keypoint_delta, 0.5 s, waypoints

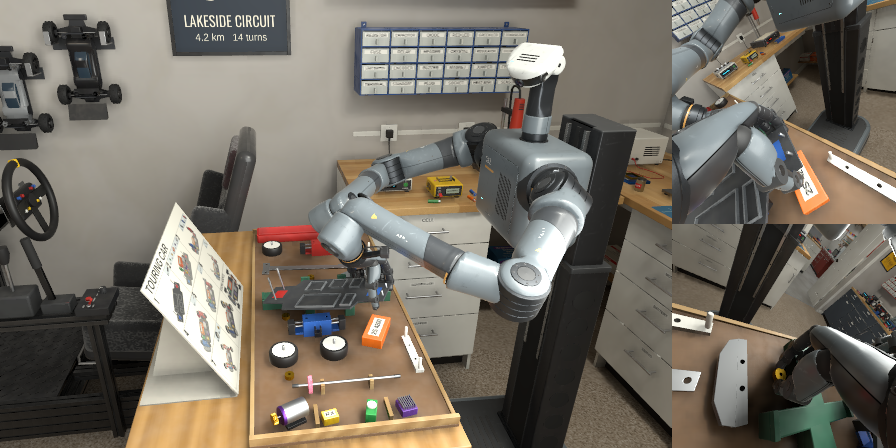R 79 712 1166, 0 100 0, 93 0 -37, 4, tips 16 32 123, 25 61 124, 6 44 68, -13 40 59. L 107 622 984, 22 97 -9, -37 0 -93, 63, tips 17 -6 123, 27 -87 124, 6 -84 124, -16 -88 121. Base. Camera 737, 0 41 91, 100 -1 0

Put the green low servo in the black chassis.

R476451507504500501494500500t502510497i499491497m500501497r500501498 L500499500506500515493501486t501492500i501505500m500500500r499501501 B500500500
